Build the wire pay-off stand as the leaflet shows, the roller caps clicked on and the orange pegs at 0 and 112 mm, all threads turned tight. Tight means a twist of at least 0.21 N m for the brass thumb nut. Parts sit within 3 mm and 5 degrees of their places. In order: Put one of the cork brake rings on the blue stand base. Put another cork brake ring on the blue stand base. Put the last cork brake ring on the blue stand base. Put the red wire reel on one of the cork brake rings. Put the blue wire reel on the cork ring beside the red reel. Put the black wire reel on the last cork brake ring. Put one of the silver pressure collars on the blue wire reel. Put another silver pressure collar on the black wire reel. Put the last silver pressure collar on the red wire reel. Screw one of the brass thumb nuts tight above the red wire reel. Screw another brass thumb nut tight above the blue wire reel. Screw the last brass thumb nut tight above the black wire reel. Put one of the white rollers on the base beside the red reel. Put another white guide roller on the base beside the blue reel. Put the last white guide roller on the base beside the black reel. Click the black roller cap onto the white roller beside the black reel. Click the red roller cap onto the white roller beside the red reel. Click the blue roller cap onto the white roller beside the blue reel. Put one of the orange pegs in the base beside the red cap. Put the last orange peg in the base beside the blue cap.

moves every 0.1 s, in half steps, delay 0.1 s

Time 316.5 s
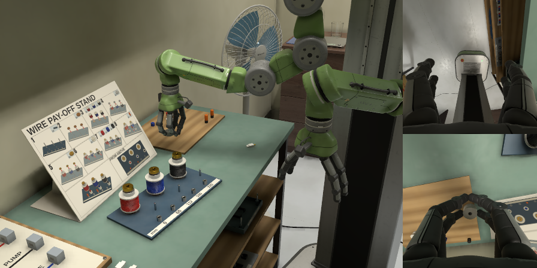C526 R475665591499600501441500419000t518491646i518504646m482521647r482480647e550612575 L569644472500600500426500567126t518574647i518426647m482426647r482574647e640595498

R499476396
R498482394e499494472
R498484394e494496473
R498484394
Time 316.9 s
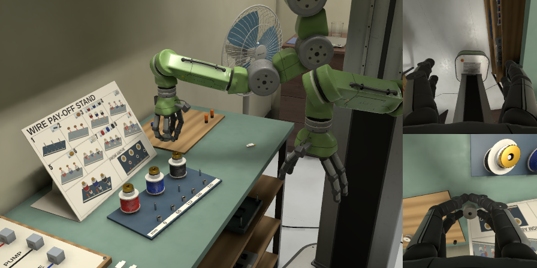C526 R474660567500600500441500419000t518491646i518504646m482521647r482480647e550609567 L569644472500600500426500567126t518574647i518426647m482426647r482574647e640595498

R498484394
R498484394
R498484394
R498484394
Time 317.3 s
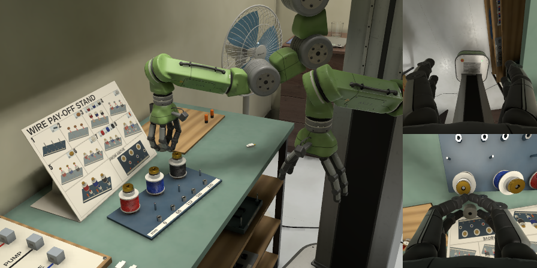C526 R473657543500600500441500419000t518491646i518504646m482521647r482480647e547606561 L569644472500600500426500567126t518574647i518426647m482426647r482574647e640595498

R497484396
R497484396
R498484394
R497486396
